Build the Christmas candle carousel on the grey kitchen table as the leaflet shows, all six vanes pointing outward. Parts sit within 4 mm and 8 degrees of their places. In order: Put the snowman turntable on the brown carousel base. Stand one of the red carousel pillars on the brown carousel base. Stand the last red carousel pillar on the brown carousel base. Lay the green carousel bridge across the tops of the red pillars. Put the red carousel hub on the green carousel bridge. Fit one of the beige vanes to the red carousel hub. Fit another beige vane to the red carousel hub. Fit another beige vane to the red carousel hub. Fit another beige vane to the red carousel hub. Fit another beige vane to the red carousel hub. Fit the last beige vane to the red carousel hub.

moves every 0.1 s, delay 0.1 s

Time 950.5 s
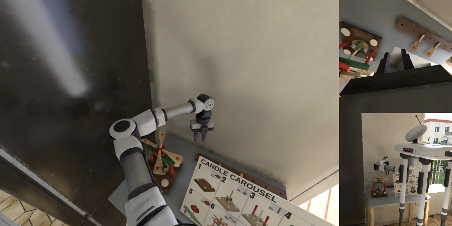C535 R551626364500599490600501503032e467573327

R550542492505532498500
R547545488505529498500
R542546486505524498500
R535542484504516498500
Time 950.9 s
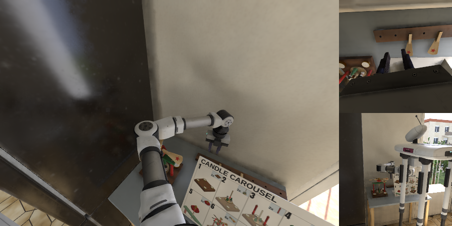C535 R572644360498600497591500459032e484581334

R528537484502508498500
R520530487501503499500
R513524491
R506519495
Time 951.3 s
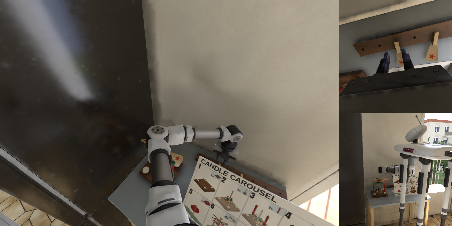C535 R583659354499600500586500449032e494589336

R501515498
R500508500
hold
hold
